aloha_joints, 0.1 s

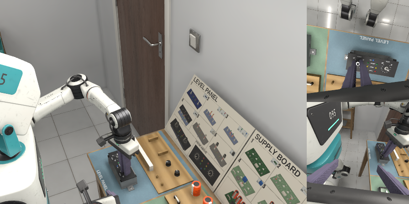R joints 31 48 6 139 -60 96 -17, 264 -127 179, -4 79 -61, 100 5 0, 128. L joints 99 25 -90 99 -81 93 -82, 435 69 61, 0 0 -100, -40 92 0, 11. Torso joints 254. Camera 242 -866 1056, 26 77 -58, 94 -33 -2
[1.724, 0.429, -1.563, 1.729, -1.422, 1.622, -1.426, 0.09, 0.549, 0.842, 0.100, 2.419, -1.048, 1.673, -0.304, 1.00, 0.254]

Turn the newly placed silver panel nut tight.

[1.721, 0.430, -1.558, 1.730, -1.426, 1.626, -1.922, 0.00, 0.552, 0.843, 0.099, 2.418, -1.047, 1.673, -0.302, 1.00, 0.253]
